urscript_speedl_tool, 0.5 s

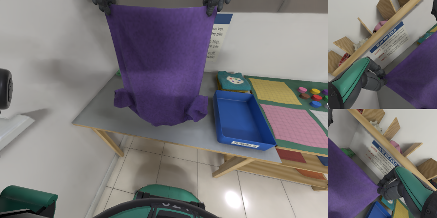R 113 44 372, -1 98 22, -7 -22 97, 0, tips 15 36 125, 22 51 126, 5 52 126, -13 47 122, -28 49 109. L -152 44 411, 8 98 19, -34 21 -92, 0, tips 15 -37 125, 21 -51 125, 6 -50 127, -13 -47 122, -28 -49 109. Base. Head 9 43. Camera 526, -1 76 65, 100 2 0

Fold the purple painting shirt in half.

speedl(in_tool([0.000, 0.000, 0.000, 0.00, 0.00, 0.00]), a=5) # right
rq_move(255) # right
set_thumb([0.000, 0.000, 0.000]) # right
set_index([0.000, 0.000, 0.000]) # right
set_middle([0.000, 0.000, 0.000]) # right
set_ring([0.000, 0.000, 0.000]) # right
set_little([0.000, 0.000, 0.000]) # right
speedl(in_tool([0.000, 0.000, 0.000, 0.00, 0.00, 0.00]), a=5) # left
rq_move(254) # left
set_thumb([0.000, 0.000, 0.000]) # left
set_index([0.000, 0.000, 0.000]) # left
set_middle([0.000, 0.000, 0.000]) # left
set_ring([0.000, 0.000, 0.000]) # left
set_little([0.000, 0.000, 0.000]) # left
set_base([-0.001, 0.000, 0.000])
set_head([0.00, 0.00])
